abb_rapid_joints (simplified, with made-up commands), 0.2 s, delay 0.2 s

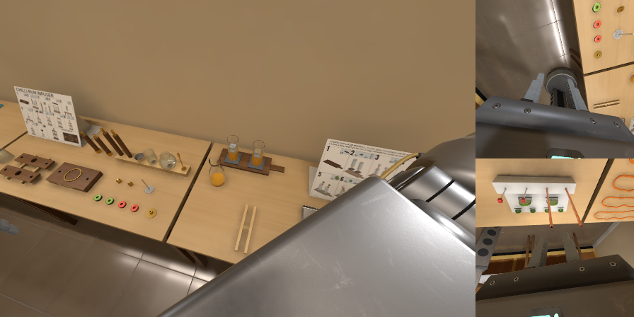R joints -1 100 -112 75 -4 37 -68, -142 -743 238, -40 23 -89, -50 -87 1, 30. L joints 113 50 -120 103 -75 12 -24, 505 395 383, 0 0 -100, 26 -96 0, 42. Torso joints 925. Base. Head -30 51. Camera 116 -37 835, 54 -31 -78, -50 -87 0
T_ROB_R: MoveAbsJ [-0.9,99.8,-111.9,75.3,-3.5,36.8,-67.9], v10, fine, tool0;
T_ROB_R: g_MoveTo 30.0;
T_ROB_L: MoveAbsJ [113.0,49.9,-119.7,103.3,-75.3,11.5,-23.6], v10, fine, tool0;
T_ROB_L: g_MoveTo 41.9;
Set_torso [924.7];
Set_base [0.0,0.0,0.0];
Set_head [-29.9,51.2];

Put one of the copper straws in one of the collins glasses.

T_ROB_R: MoveAbsJ [-0.5,93.5,-113.1,70.0,-1.6,36.3,-64.8], v150, fine, tool0;
T_ROB_L: MoveAbsJ [113.0,50.0,-119.8,103.3,-75.3,11.5,-23.8], v10, fine, tool0;
